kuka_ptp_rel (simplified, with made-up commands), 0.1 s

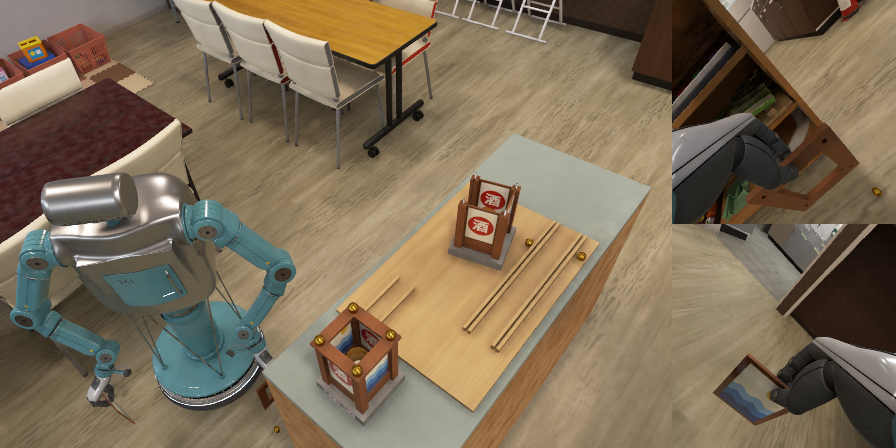R joints 13 38 -74 83 -22 -70 138, 254 -306 409, -1 0 -100, 65 -76 -1, 0, tips 16 38 123, 21 52 125, 4 53 125. L joints 15 38 -75 82 -26 -64 130, 281 294 409, -1 0 -100, -79 -61 1, 5, tips 15 -36 125, 21 -56 126, 4 -56 126. Torso joints 178. Base. Camera 1190 547 2101, -69 4 -73, 16 98 -10

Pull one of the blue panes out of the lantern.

R: PTP_REL {A1 -0.40, A2 -0.14, A3 0.98, A4 0.15, A5 -0.72, A6 0.08, A7 -0.29}
L: PTP_REL {A1 -0.49, A2 0.17, A3 1.30, A4 0.64, A5 0.04, A6 0.17, A7 -1.02}
L: GRIP(0.0)
SET_torso({t1 -8.7})
